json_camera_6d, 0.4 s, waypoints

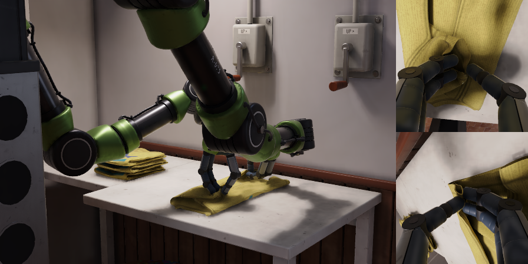R 149 107 1604, -31 68 67, 40 73 -55, 0, tips 0 -5 141, 12 8 145, -12 7 144. L 54 137 1427, 1 98 19, 81 10 -57, 11, tips 0 14 145, 12 -14 146, -12 -14 146. Base. Camera 431, -1 -98 -18
{"right": {"position": [0.149, 0.107, 1.604], "rotation": [0.862, -0.101, 0.497, 0.404, 0.729, -0.553], "gripper": 0.000, "thumb": [0.000, -0.005, 0.141], "index": [0.012, 0.008, 0.145], "middle": [-0.012, 0.007, 0.144]}, "left": {"position": [0.054, 0.137, 1.427], "rotation": [0.581, -0.158, 0.799, 0.814, 0.101, -0.572], "gripper": 0.011, "thumb": [0.000, 0.014, 0.145], "index": [0.012, -0.014, 0.146], "middle": [-0.012, -0.014, 0.146]}, "base": [0.000, 0.000, 0.000]}

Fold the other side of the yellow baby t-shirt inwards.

{"right": {"position": [0.149, 0.104, 1.605], "rotation": [0.862, -0.101, 0.497, 0.404, 0.729, -0.553], "gripper": 0.022, "thumb": [0.000, -0.020, 0.146], "index": [0.012, 0.019, 0.147], "middle": [-0.012, 0.020, 0.147]}, "left": {"position": [0.058, 0.138, 1.425], "rotation": [0.580, -0.158, 0.799, 0.814, 0.100, -0.572], "gripper": 0.026, "thumb": [0.000, 0.021, 0.145], "index": [0.012, -0.021, 0.147], "middle": [-0.012, -0.021, 0.147]}, "base": [0.000, 0.000, 0.000]}
